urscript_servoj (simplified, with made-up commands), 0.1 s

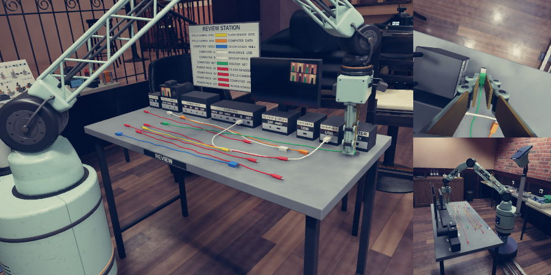R joints 37 49 82 2 48 43, 760 -541 28, 3 1 -100, -99 -15 -3, 14. Torso joints 17. Base. Camera -251 -874 466, 67 65 -36, 67 -74 -8
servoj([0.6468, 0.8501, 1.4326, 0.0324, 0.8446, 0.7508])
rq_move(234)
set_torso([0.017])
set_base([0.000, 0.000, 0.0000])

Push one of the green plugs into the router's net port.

servoj([0.6380, 0.8548, 1.4217, 0.0017, 0.8605, 0.7797])
rq_move(213)
set_base([0.000, 0.000, 0.0001])
